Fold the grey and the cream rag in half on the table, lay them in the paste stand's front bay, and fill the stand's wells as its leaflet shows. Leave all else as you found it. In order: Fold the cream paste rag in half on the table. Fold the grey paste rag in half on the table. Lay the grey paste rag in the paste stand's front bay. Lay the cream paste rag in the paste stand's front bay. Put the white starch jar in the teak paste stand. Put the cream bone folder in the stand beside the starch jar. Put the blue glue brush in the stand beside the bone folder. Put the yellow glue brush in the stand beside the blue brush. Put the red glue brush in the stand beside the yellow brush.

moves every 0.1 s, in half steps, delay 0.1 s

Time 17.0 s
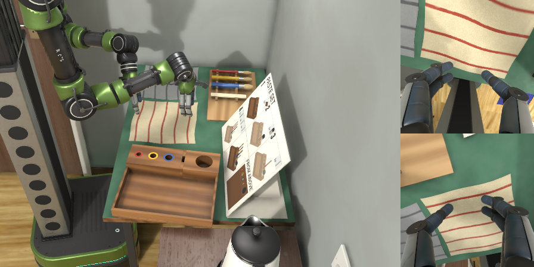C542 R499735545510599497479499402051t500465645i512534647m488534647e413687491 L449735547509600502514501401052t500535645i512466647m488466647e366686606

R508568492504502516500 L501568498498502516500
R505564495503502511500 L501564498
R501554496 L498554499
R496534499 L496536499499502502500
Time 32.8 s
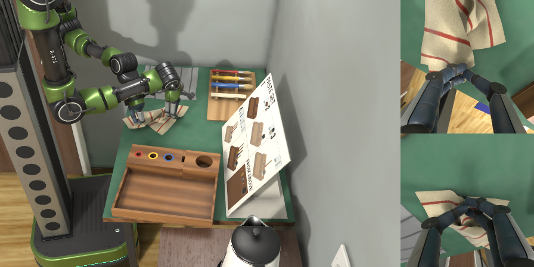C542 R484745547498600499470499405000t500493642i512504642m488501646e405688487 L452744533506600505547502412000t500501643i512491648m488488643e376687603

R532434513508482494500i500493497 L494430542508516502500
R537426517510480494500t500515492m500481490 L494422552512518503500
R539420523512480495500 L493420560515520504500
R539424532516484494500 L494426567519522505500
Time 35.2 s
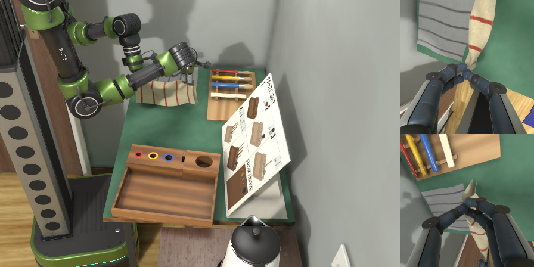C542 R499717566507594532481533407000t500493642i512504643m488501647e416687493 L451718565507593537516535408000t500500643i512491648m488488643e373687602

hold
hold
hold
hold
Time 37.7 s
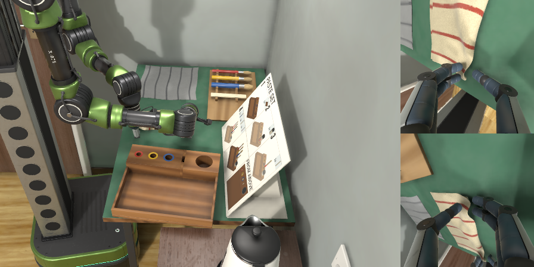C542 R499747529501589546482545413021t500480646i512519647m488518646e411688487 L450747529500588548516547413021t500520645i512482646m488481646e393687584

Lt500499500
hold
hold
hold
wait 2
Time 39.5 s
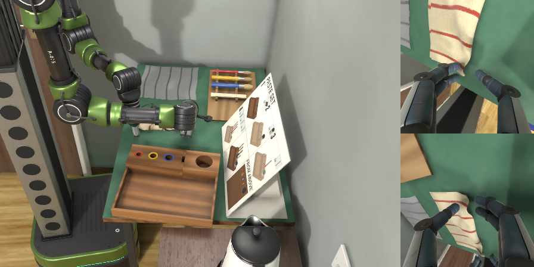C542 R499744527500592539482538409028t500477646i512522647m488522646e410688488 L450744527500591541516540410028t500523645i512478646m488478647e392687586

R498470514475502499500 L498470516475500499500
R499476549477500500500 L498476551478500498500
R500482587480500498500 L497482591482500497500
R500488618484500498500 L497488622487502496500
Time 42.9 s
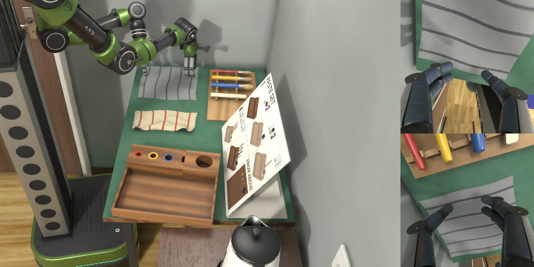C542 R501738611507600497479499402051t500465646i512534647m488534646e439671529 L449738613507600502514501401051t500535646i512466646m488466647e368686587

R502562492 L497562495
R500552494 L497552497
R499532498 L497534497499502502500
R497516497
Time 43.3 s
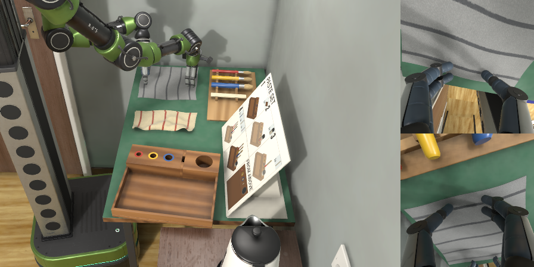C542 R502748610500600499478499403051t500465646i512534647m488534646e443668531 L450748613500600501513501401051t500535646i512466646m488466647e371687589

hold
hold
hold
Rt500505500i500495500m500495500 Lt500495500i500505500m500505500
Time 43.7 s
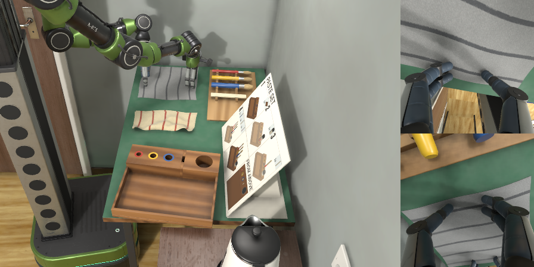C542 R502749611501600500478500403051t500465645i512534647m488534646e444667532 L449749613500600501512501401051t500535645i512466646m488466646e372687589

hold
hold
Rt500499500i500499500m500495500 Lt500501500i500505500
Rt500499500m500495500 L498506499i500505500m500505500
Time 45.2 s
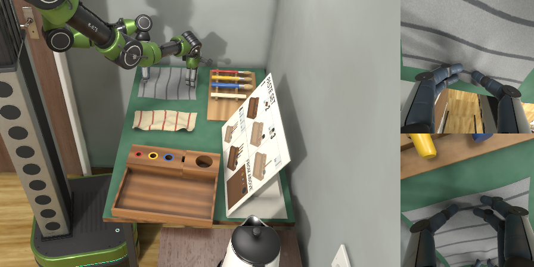C542 R502750610500600498478498403025t500480642i512530645m488514643e444667532 L450750613500600501512501401013t500513640i512487643m488480644e372687589

Rt500508499i500484497m500491499 Lt500492499i500509499m500511498
Rt500491508i500508504m500507506 Lt500493499i500508499m500509499
Rt500491508m500507506 Lt500493499i500507499m500508499
Rt500493506m500505505 Lt500492497i500507498m500508498
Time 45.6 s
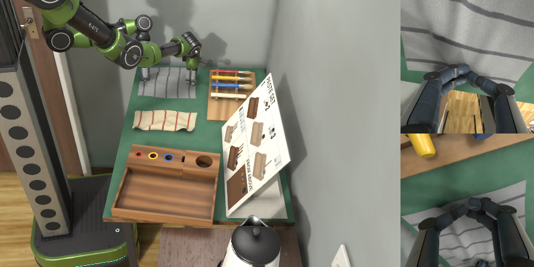C542 R502751610500600499478499403000t500492639i512511642m488504642e444667532 L450750613500600501512501401000t500505639i512497641m488493642e372687589

Rt500499503m500500503 Lt500491496i500508497m500509497
Rt500501502m500499502 Lt500491496i500509497m500509497
R499500498t500502501m500498501 L501498498
Rt500503501m500496501 Lt500491496m500509497
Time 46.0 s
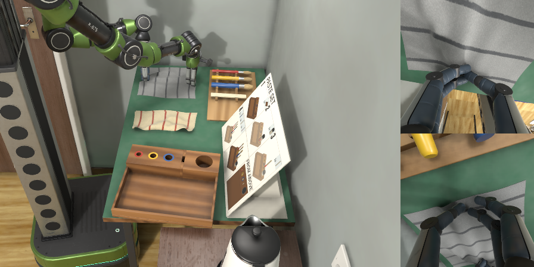C542 R502750611500600499478499403009t500488645i512522646m488507646e444667532 L449750613500600501512501401000t500504639i512498642m488495642e372687589

R499502498t500504500m500495500 Lt500490496i500509496
R499502498t500505500m500499500 L499500498m500509496
Rt500506500 Li500510495
Rt500505500 Lt500489495m500510496
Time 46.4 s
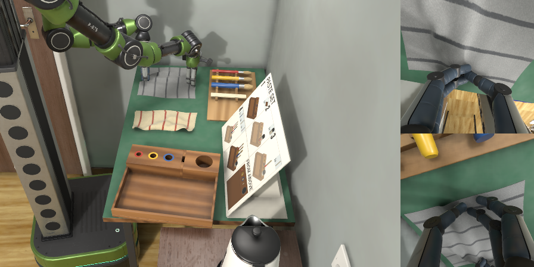C542 R502749611500600499478499402007t500491646i512524646m488506647e444667532 L449750613500600501512501401000t500504640i512499643m488496643e372687589

R497508497t500506499 L498502499i500511495
R495510496t500505497i500497499m500495498 L498504499
R495512495t500513493i500489497m500488495 Lt500489494m500510496
Rt500520488i500483495m500482492 Li500512495
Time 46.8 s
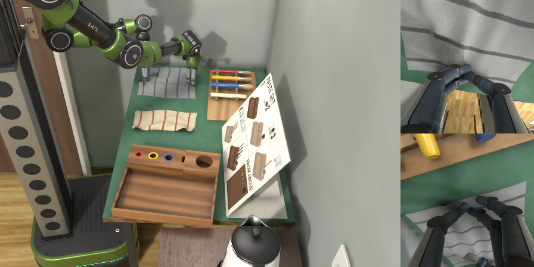C542 R502749611500600499478499403003t500495646i512524646m488507647e444667532 L449750613500600501512501401000t500503640i512499644m488497643e372687589

Rt500520488i500484495m500481491
R496508499 Lt500488494i500512494
Rt500513492m500482492 Lm500510495
Ri500494498
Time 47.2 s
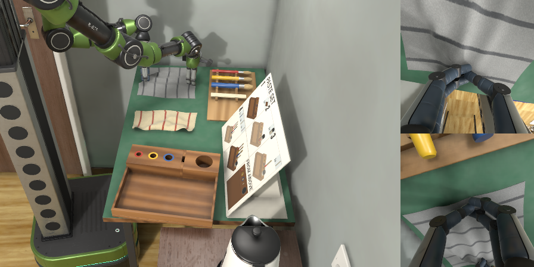C542 R502750610500600499478499402000t500504641i512511643m488504645e444667532 L449750613500600501512501401000t500503641i512499644m488498643e372687589

hold
Li500512494
R496502499m500482492 L500498500
R496496499 L501492498
R497484497m500482492 L501482498
R496470499t500513492i500494498 L501468498
R497468497 L499468498
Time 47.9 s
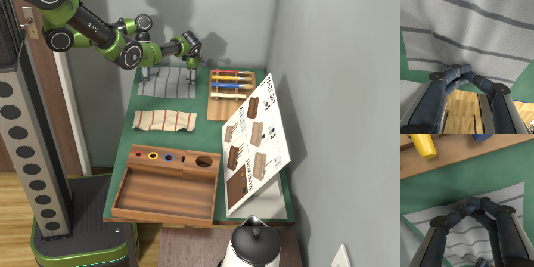C542 R502749610500600499478499402000t500504641i512511643m488503646e443668531 L450749613500600501512501401000t500503641i512499644m488498643e372687589

Rm500482492
Rm500482491
R501494498t500512492m500484492
Rt500506496i500499500m500490495
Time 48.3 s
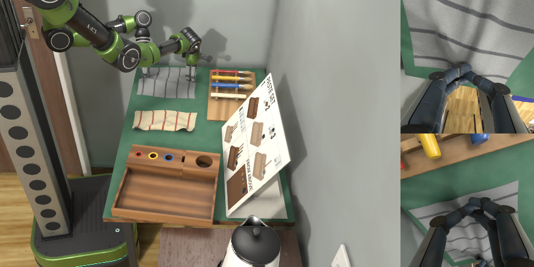C542 R501745610500600499478499402000t500504641i512511643m488502646e442669530 L450745613500600501512501401000t500503641i512499644m488498643e371687589

Rt500500499i500504501m500495497
Rt500494502i500508503m500500499
Rt500494502m500501500
Ri500506502
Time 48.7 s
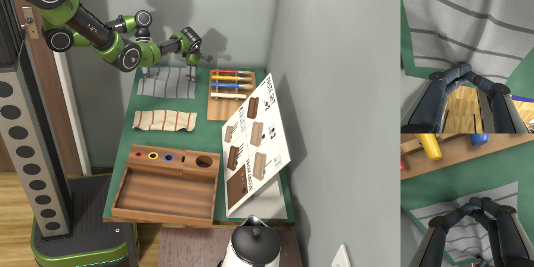C542 R502745610500600499478499403000t500502642i512512644m488503646e442669530 L450745613500600501512501401000t500503641i512499644m488498643e371687589

Rt500491502i500505501m500505501 Lt500494497i500505497m500504498
Rt500479503i500508501m500517502 Lt500511502i500488501m500488502
Rt500472502i500510500m500527501 Lt500525504i500475502m500477503
Rt500475501i500509501m500525501 Lt500527504i500478502m500474503
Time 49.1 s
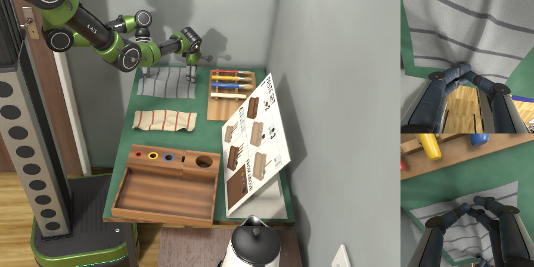C542 R502745610500600499478499403005t500492644i512521646m488507647e442669530 L450745613500600501512501401000t500504641i512497644m488496644e371687589

Ri500506500m500516500 Lt500520503i500479502
Rt500493500
Rt500498500m500502499
Rm500500499
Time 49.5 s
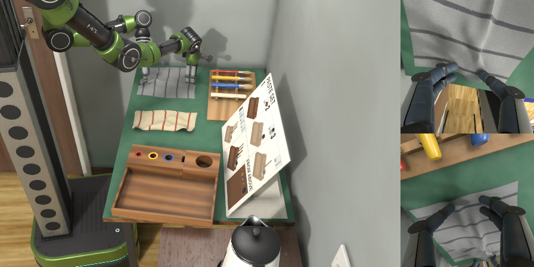C542 R502745610500600499478499403045t500468645i512529647m488531648e442669530 L450745613500600501512501401040t500530645i512473647m488472647e371687589

Rt500501500
R499500498
R498506499m500499500 L496504499
R496512501 L496512499502498499500
R496520501 L496520499
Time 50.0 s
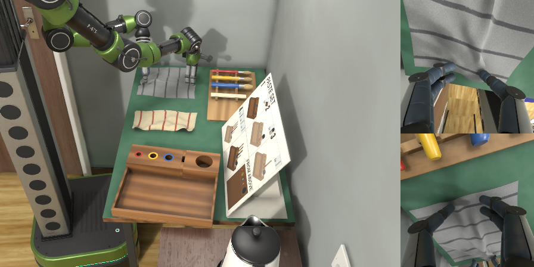C542 R502746610500600499478499403045t500468645i512530647m488531647e442669530 L450746613500600501512501401043t500531645i512470647m488470647e371687589

R498526499 L496528499
R499524498 L499522498
L499514498
hold
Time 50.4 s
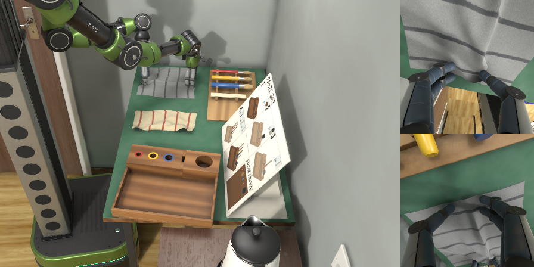C542 R502749611500600499478499402044t500469645i512530647m488530647e443667532 L449749613500600501513501401043t500530645i512470647m488470647e371687589

L498506499
Rt500500501 Lt500502501
hold
Rt500504501i500495500m500495500 Lt500496501i500505500m500505500
Rt500505500
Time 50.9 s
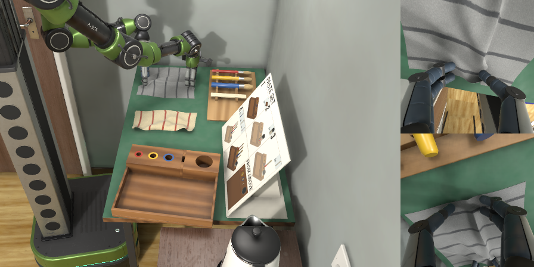C542 R502749611500600499478499402044t500469645i512530647m488530647e444667532 L449749613501600501513501401043t500530645i512470647m488470647e371687589

Rt500505500 Li500505500m500505500
Rt500501500i500495500m500495500 Lt500501500i500506500m500505500
Ri500495500m500495500 Lt500501500i500506500m500505500
Ri500495500m500495500 Li500506500m500505500
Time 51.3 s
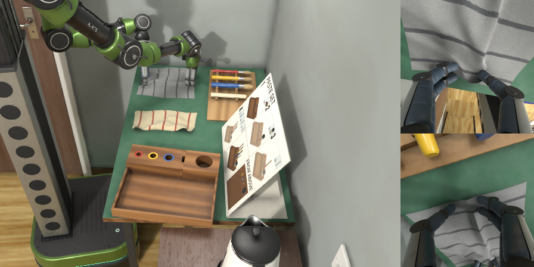C542 R502749611500600500478500402039t500470646i512525647m488527647e444667532 L449749613501600501513501401036t500529646i512476647m488476647e371687589

Ri500495500m500494500 Li500506500m500505500
Ri500495500 Li500507499m500505500
Rt500501500i500495500m500498500 Li500507499m500505500
Ri500495500 Li500502499m500506500
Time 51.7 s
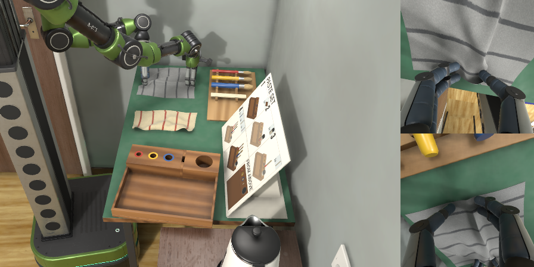C542 R502749611500600499478499402037t500469646i512520647m488526647e444667532 L449749613501600501513501401033t500530645i512479647m488481647e371687589

Ri500495500m500499499 Lm500506500
Ri500495500 Lm500506500
Ri500495500 Lm500506499
Ri500494500 Lt500498500i500502500m500503499
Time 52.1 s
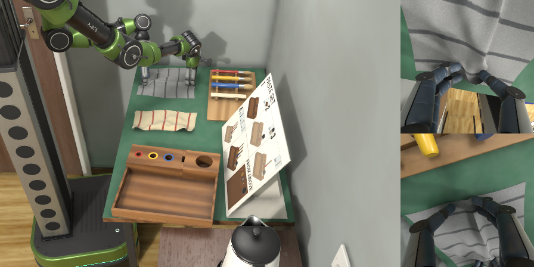C542 R502749611500600499478500402034t500469646i512516647m488526647e444667532 L449749613501600501513501401031t500530645i512480647m488484647e371687589

Rt500503499i500497499m500498500 Lt500488497i500509497m500510496
Rt500513497i500490496m500491498 Lt500480494i500516495m500515494
Rt500522493i500484493m500485495 Lt500476491i500517493m500517492
Rt500524491i500482492m500483494 Lt500480493i500514495m500513494
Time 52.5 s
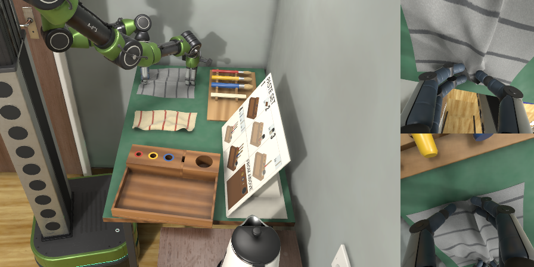C542 R502749611500600499478499403026t500474645i512512646m488521646e444667532 L449750613500600501513501401009t500519642i512490644m488495643e371687589

Rt500519493i500486495m500486496 Lt500487496i500510497m500510497
Rt500511496i500490497m500490498 Lm500510497
Li500508497
Rt500510497i500489496m500493498 Lt500487495i500510497m500512495
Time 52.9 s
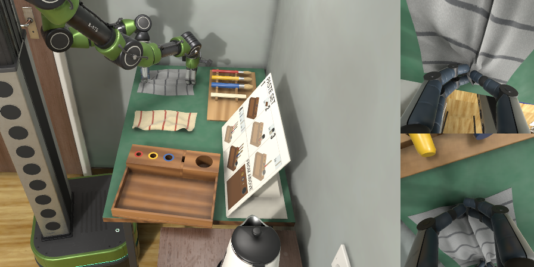C542 R502750610500600499478499403000t500489640i512502642m488508642e443667532 L449750613500600502513501401000t500513641i512495643m488499643e371687589

Ri500488496m500492498
Rt500511496 Li500510496
Rt500512495m500492497 Lt500486494i500510495m500513494
R497496497t500513495i500487494m500491497 L499496498i500510495
R497490497m500491496 L501490498
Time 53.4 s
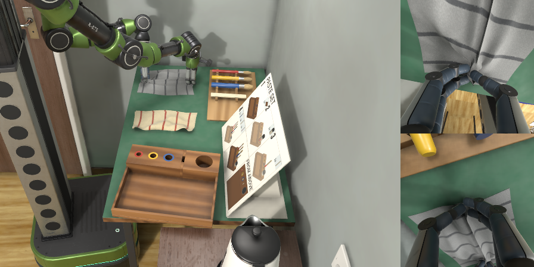C542 R502750611500600499478499402000t500489641i512501644m488507643e444667532 L449750613500600502513502401000t500513642i512496643m488499643e371687589

R497478497i500486493 L501478498t500485494
R497468497t500514494m500491496 L501466498
R497470497i500485493 L499468498i500510496
R498480499 Lm500514494
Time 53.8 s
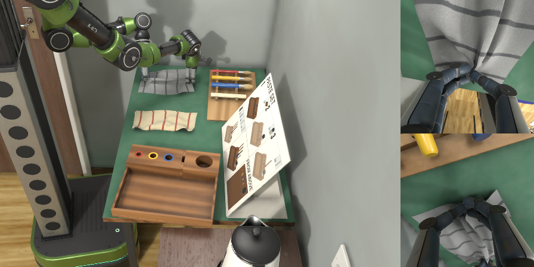C542 R501748610500600499478499403000t500490642i512501645m488506643e442668531 L450747613500600502513502401000t500512642i512498642m488499644e371687589

R498490499t500514493m500491496 Li500509496
Ri500484492m500490496 Lt500485493
Rt500515493 Li500509496m500514493
hold
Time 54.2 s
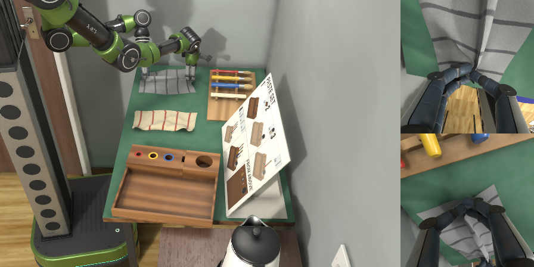C542 R501745611500600499478499403000t500490642i512501645m488505643e442669530 L449745613500600502513502401000t500513642i512499643m488500645e371687589

hold
Lt500484493
Li500509495
Lm500515493
hold
Li500510495
Lm500515492
hold
Lt500483492
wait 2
R499506498
R499516498
R501524498
R501524498501500502500
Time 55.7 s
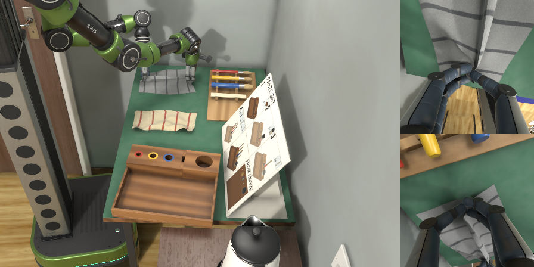C542 R501746610500600499478499403000t500489642i512501645m488505644e442669531 L449745613500600502513502401000t500513643i512499643m488500645e371687589

R501518496t500510496i500492495m500496498
R498510493t500497501i500508500m500508502
R498504493500500500500t500487503i500521501m500517503
R496502491t500484504i500523502m500518503
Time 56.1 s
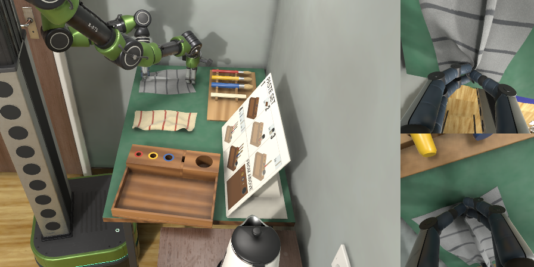C542 R501750610499600499478499403000t500490642i512502645m488507644e444667532 L449745613500600502513502401000t500513643i512499643m488500645e371687589

R495502488t500483504m500516502
R496502486t500486502m500513501
R496504486t500488502
R495504488t500490501i500504500m500507500
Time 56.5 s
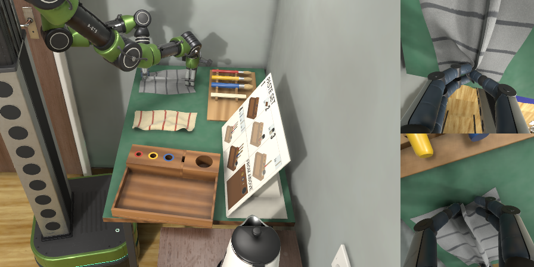C542 R501749609499600499478499403029t500477645i512522646m488524646e443668530 L449745613500600502513502401000t500513643i512499643m488500645e371687589

R495504488i500504500m500504500
R495504488t500501500i500498500m500498500
R495504488t500512497i500491498m500489498
R495502488t500522493i500484496m500483496
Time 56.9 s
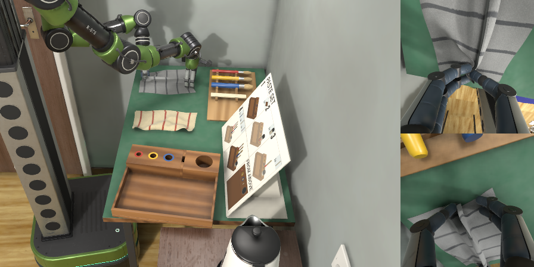C542 R501749608499600500478499402038t500471645i512524646m488529646e442670529 L449745613500600502513502401000t500513643i512499643m488500645e371687589

R494488490t500525491i500483494m500482495
R499470498t500516494i500488496
R501454513t500502499i500499499m500498499
R503446526t500486505i500512504m500510503
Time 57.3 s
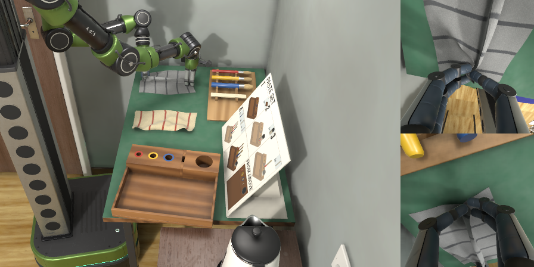C542 R501748607499600499478499402000t500493638i512508642m488512642e441671527 L449745613500600502513502401000t500513643i512499643m488500645e371687589

R503450534t500477507i500520505m500517504
R503458532t500478506i500520504m500517504
R500472523
hold
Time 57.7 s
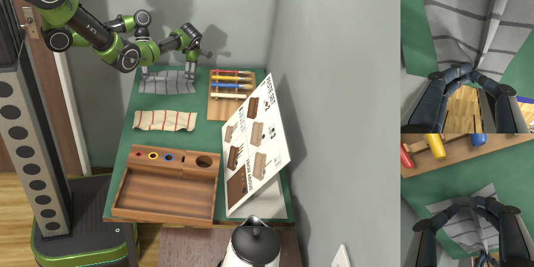C542 R501741611499600499478499402026t500478644i512521646m488522645e442669530 L449745613500600502513502401000t500513643i512499643m488500645e371687589

hold
hold
R499498498
hold
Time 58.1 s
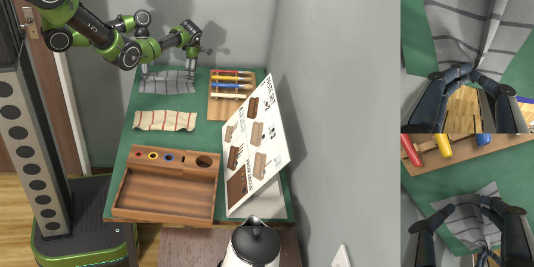C542 R501739613499600499478499402044t500469645i512530646m488530647e442668531 L449745613500600502513502401000t500513643i512499643m488500645e371687589

R496504493
R486516484
R479528478501500498500
R479536478
R482540483
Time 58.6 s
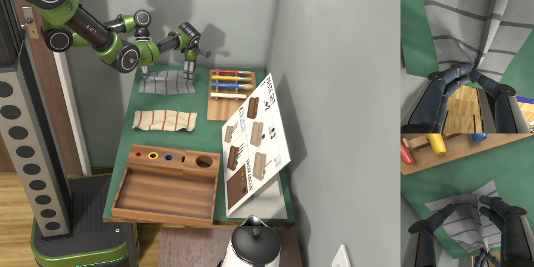C542 R499742611500600499478499403044t500469645i512530646m488530647e441670530 L449745613500600502513502401000t500513643i512499643m488500645e371687589

R489540489
R493534494
hold
hold
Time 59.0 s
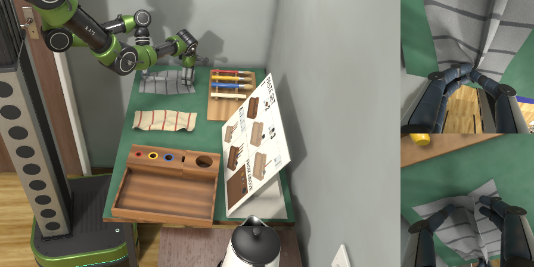C542 R498748609500600499478499402044t500469645i512530646m488530647e440671529 L449745613500600502513502401000t500513643i512499643m488500645e371687589

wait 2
R498498499t500503500i500497500m500496500
Rt500505500i500495500m500495500
R499498502m500495500
R499498504t500505500i500495500m500495500
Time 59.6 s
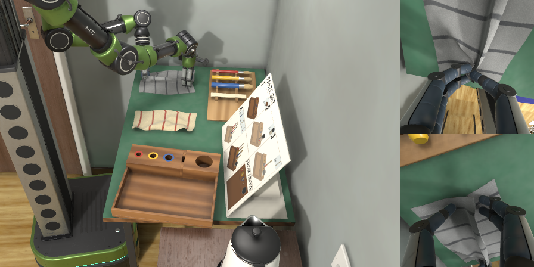C542 R498749610500600499478499402040t500471645i512528646m488527647e440671529 L449745613500600502513502401000t500513643i512499643m488500645e371687589

R498498506t500505500i500495500m500495500
R498498508t500505500i500495500m500495500
R498498508t500505500i500495500m500495500
R498498506t500505500i500495500m500495500
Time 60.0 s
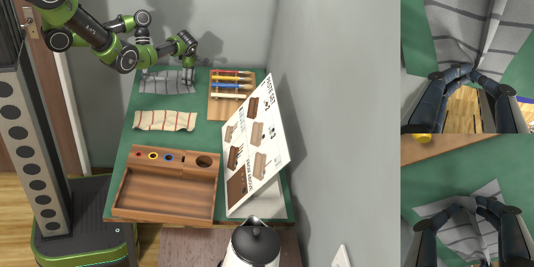C542 R498749610500600499478499402029t500476645i512523646m488523647e440670530 L449745613500600502513502401000t500513643i512499643m488500645e371687589

R496498505t500505500i500495500m500495500
R496498505t500505500i500495500m500495500
R496498505t500505500i500495500m500495500
R498498506t500505500i500495500m500495500
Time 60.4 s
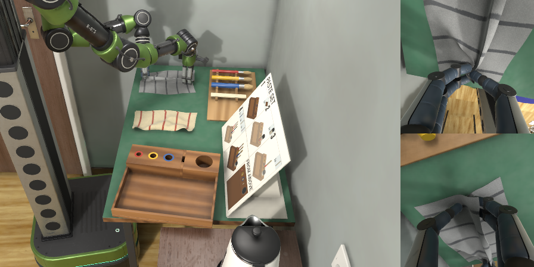C542 R498749612500600499478499403017t500483645i512517646m488516647e441669531 L449745613500600502513502401000t500513643i512499643m488500645e371687589

R498498506t500505500i500495500m500495500
R498498508t500505500i500495500m500495500
R498498508t500505500i500495500m500494500
R498498506t500505500i500495500m500494500
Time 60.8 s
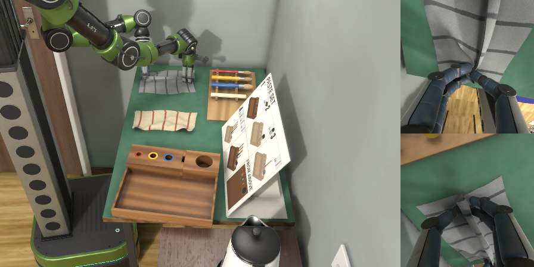C542 R498749613500600499478499402006t500488645i512511647m488511647e441668532 L449745613500600502513502401000t500513643i512499643m488500645e371687589

Rt500505500i500495500m500494500
Rt500505500i500495500m500493499
R498498499t500507500i500494500m500492499
Rt500502499i500493499m500496498
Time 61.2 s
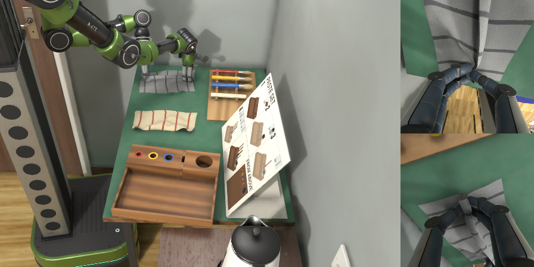C542 R498749614500600499478499402000t500491646i512508647m488509648e442667533 L449745613500600502513502401000t500513643i512499643m488500645e371687589

Rt500505498i500496498m500495498
Rt500514493i500489495m500487494
Rt500523488i500483491m500481491
Rt500528484i500478489m500476488
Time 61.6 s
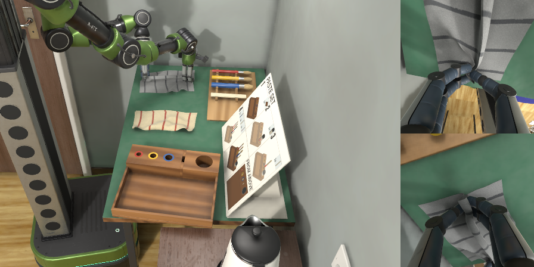C542 R497749614500600499478499402000t500491647i512507648m488508648e442667533 L449745613500600502513502401000t500513643i512499643m488500645e371687589

hold
hold
R499496498
R499490498
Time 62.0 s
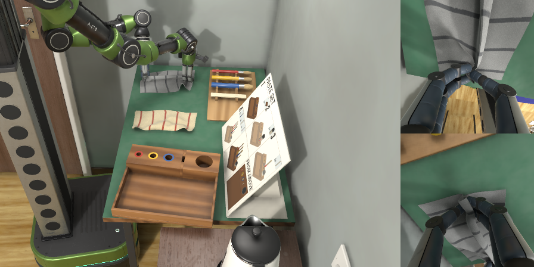C542 R497749614500600499478499402000t500492647i512506647m488508648e442667533 L449745613500600502513502401000t500513643i512499643m488500645e371687589

R499482498
R499474498
R499478498
hold
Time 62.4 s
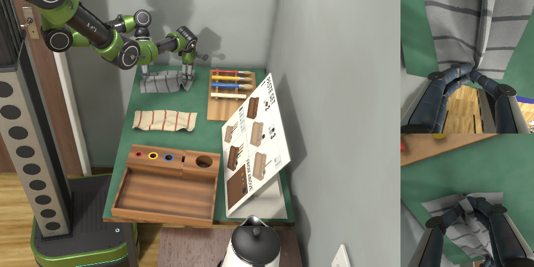C542 R497747614500600499478499402000t500492647i512506647m488508648e441668532 L449745613500600502513502401000t500513643i512499643m488500645e371687589

hold
R499496498
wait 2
R501476502506500500500 L500476506509500498500
R502452507515500498500 L501452513518500497500
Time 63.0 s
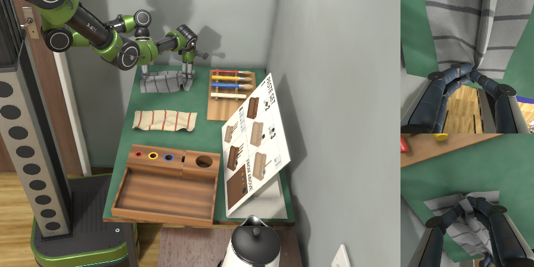C542 R497745614500600499478499402000t500492647i512506647m488508648e441668532 L449745613500600502513502401000t500513643i512499643m488500645e371687589

R505426512524498494500 L503424519526500495500
R506410514531498492500 L504410524533498493500
R506400516536498491500 L503400528536498491500
R506400516536498491500 L502400530538498492500
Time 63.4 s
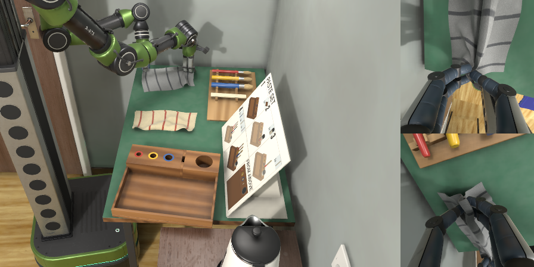C542 R498735617502599510479510403000t500492647i512506647m488507648e438672528 L450735616503599514513513402000t500513643i512499643m488500645e369686589

R506412514531498492500 L503410526533498493500
R506432510526498495500 L503430519528498495500
R504474493521498498500 L502472499523498498500
R501514473520498502500 L501514475520498502500
